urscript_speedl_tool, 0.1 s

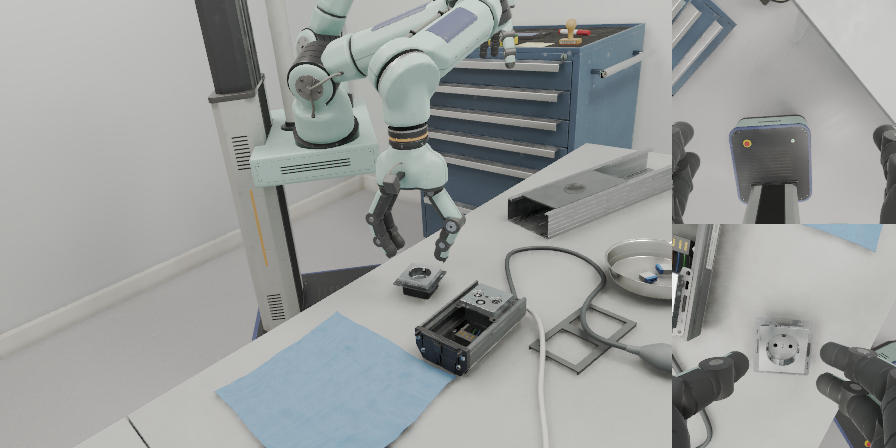R 79 425 776, 0 100 0, -84 0 54, 62, tips 0 -43 176, 15 41 178, -15 41 178. L 386 246 1403, 0 100 0, 2 0 -100, 152, tips 0 92 177, 15 -91 178, -15 -91 178. Camera 1273, -6 43 90, 99 13 0

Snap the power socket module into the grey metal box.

speedl(in_tool([-0.007, 0.001, 0.096, 0.00, 0.00, 0.00]), a=5) # right
rq_move(150) # right
set_thumb([0.000, 0.000, 0.000]) # right
set_index([0.000, 0.000, 0.000]) # right
set_middle([0.000, 0.000, 0.000]) # right
speedl(in_tool([0.000, 0.000, 0.000, 0.00, 0.00, 0.00]), a=5) # left
rq_move(0) # left
set_thumb([0.000, 0.000, 0.000]) # left
set_index([0.000, 0.000, 0.000]) # left
set_middle([0.000, 0.000, 0.000]) # left
